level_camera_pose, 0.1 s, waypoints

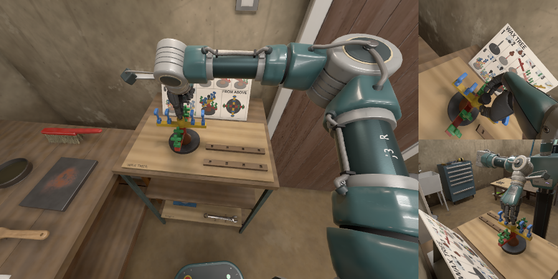R -104 336 430, 1 100 -1, -14 1 99, 33, tips 16 23 125, 24 70 126, 6 71 126, -9 40 63, -22 40 56. Camera 1376, 0 75 66, 100 0 0
R474584357501600499486501599033t500500500i500500500m500500500r500500500l500500500

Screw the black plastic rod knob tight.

R474584358500600500429500570034t499500500i499501500r500500502l500500502
